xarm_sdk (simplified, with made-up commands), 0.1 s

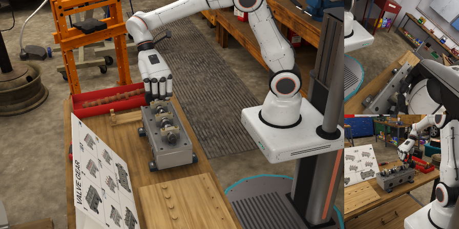R 521 -95 165, 1 1 -100, -18 98 1, 0, tips 24 53 155, 26 78 157, 9 63 97, -14 58 86, -31 57 78. Base. Camera 758 1172 958, -17 -81 -56, -97 24 -5
arm.set_servo_cartesian([520.6, -94.8, 165.0, 179.6, 0.4, -169.5])
arm.set_gripper_position(0)
arm.move_thumb(23.9, 52.8, 154.9)
arm.move_index(26.0, 78.2, 157.2)
arm.move_middle(9.0, 62.6, 97.1)
arm.move_ring(-14.4, 58.2, 86.1)
arm.move_little(-30.6, 56.8, 78.2)
base.move(0.0, 0.0, 0.0)

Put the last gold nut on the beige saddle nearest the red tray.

arm.set_servo_cartesian([520.1, -94.7, 165.0, 179.8, -0.1, -169.5])
arm.move_thumb(24.3, 55.9, 153.6)
arm.move_index(26.3, 76.4, 156.1)
arm.move_middle(8.9, 62.6, 97.0)
arm.move_ring(-14.7, 58.3, 86.0)
arm.move_little(-30.2, 56.8, 78.6)
